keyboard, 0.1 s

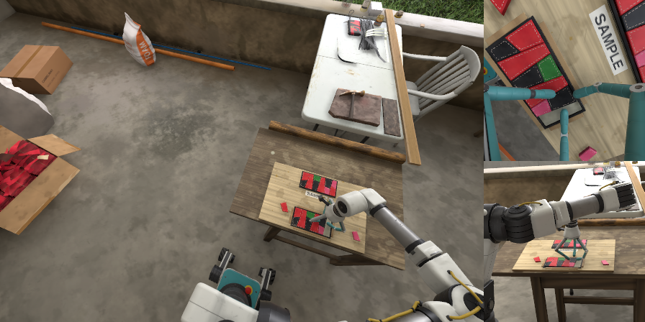R 385 1022 204, -2 100 0, 98 2 21, 37, tips 0 -25 167, 21 12 167, -22 12 167. Base. Camera 1024, -1 89 46, 100 1 0

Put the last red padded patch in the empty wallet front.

> a3 r3 w2 z7
